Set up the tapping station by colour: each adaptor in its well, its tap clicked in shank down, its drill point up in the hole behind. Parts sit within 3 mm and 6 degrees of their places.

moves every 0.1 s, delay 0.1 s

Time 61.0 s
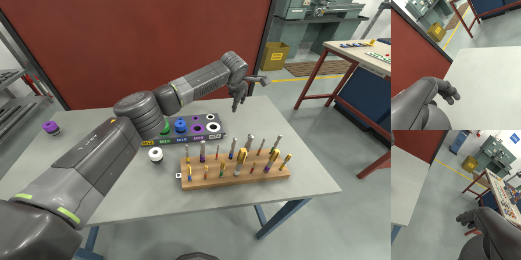C544 R643544274500600500524500597096t515488623i521606624m504606625r487607622l472604602e635552198 L545600388499600500449499414055t515488625i524418625m506418626r490460566l478461559e468560323 E514542

E549498
E581497
E603496
E605496
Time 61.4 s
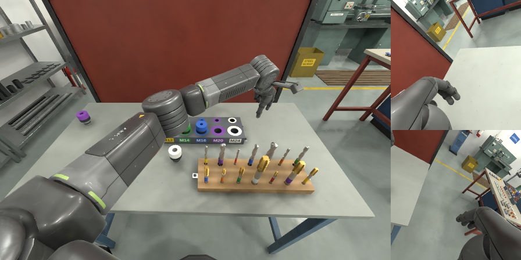C544 R650545237500600500548500588096t515488623i521606624m504606625r487607622l472604602e623553165 L584600372499600500429499429055t515488625i524418625m506418626r490460566l478461559e493560328 E528542

E586497
hold
hold
hold
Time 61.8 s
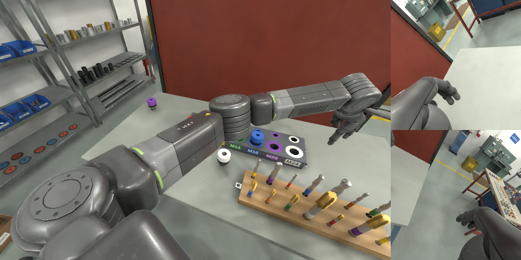C543 R646545194500600500571500570096t515488623i521606624m504606625r487607622l472604602e600553133 L622600342499600500412499453055t515488625i524418625m506418626r490460566l478461559e522561326 E545541

hold
hold
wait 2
L494499502500499500500t500504500i500497500m500496500
L488499506500498500500
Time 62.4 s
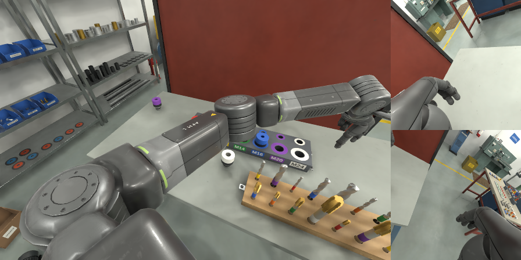C543 R646545192500600500572500570096t515488623i521606624m504606625r487607622l472604602e599553132 L623600341499600500412499453056t515489625i524418625m506417626r490460566l478461559e523561326 E546541

L477500512500495500500t500503500
L468499518500492500500
L457499524500490500500
L449499528500488500500
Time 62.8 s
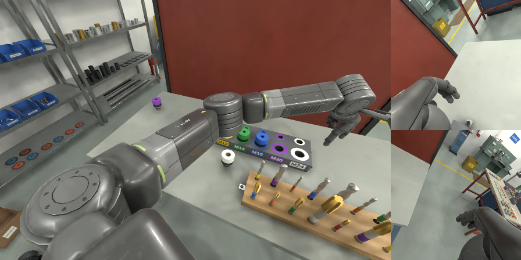C543 R646545193500600500572500570096t515488623i521606624m504606625r487607622l472604602e599553132 L612600347499600500416500445061t515492625i524415625m506415626r490460566l478461559e513563335 E546541

L444501530500487500500e452503530
L444500530500487500500
L445500530500487500500
L445500530500487500500
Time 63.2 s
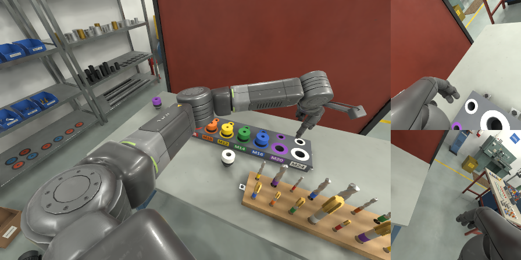C543 R646545192500600500572500570096t515488623i521606624m504606625r487607622l472604602e599553132 L591601358500600501427500432061t515492625i524415625m506415626r490460566l478461559e495564345 E546541

L445501530500487500500
R499499500 L444501531499487500500
L444500530499488500500e455500509
L444501531500487501500e455497507
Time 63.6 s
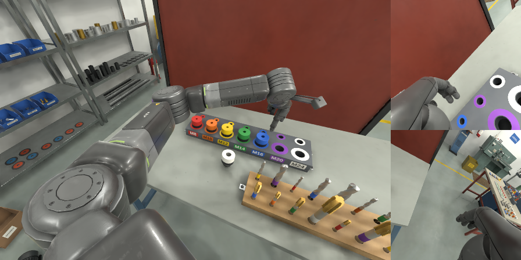C543 R646545192500600500572500570096t515488623i521606624m504606625r487607622l472604602e599553132 L570602370500600500440500420061t515492625i524415625m506415626r490460566l478461559e477566350 E546541

L445500530500487501500e457495505
L445501530500487501500
L445500530500488500500
L444501531500487500500
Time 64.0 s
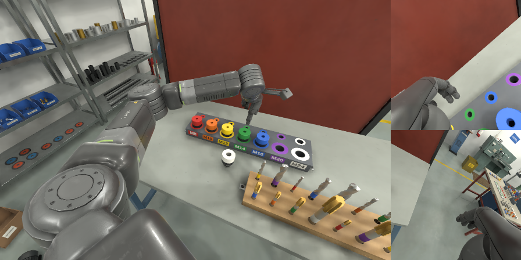C543 R646545192500600500572500570096t515488623i521606624m504606625r487607622l472604602e600553132 L550602381500600500454500411061t515492625i524415625m506414626r490460566l478461559e460564351 E546541

L444501531500487500500
L445501531500487500500
L445501530500487500500
L446501530500487500500e465491492
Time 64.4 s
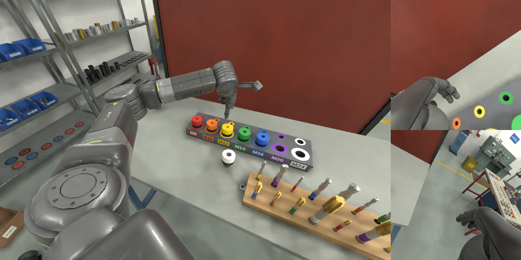C543 R646545192500600500572500570096t515488623i521606624m504606625r487607622l472604602e600553131 L529602393500600500470500405061t515492625i524415625m506414626r490460566l478461559e445564349 E546541

L445501531500487500500
L445500531500487500500
L445501530500487500500
L445501531500487500500
